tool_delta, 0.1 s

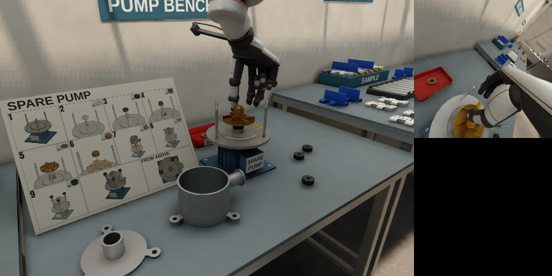R 117 233 785, 0 100 0, 63 0 77, 53, tips 38 25 178, 34 99 178, 9 99 178, -14 58 93, -31 55 85. Base. Camera 426, -1 41 91, 100 1 0

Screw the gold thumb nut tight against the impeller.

R482488501499499499487t485514498i500500500m500500500l500500500 B500500500
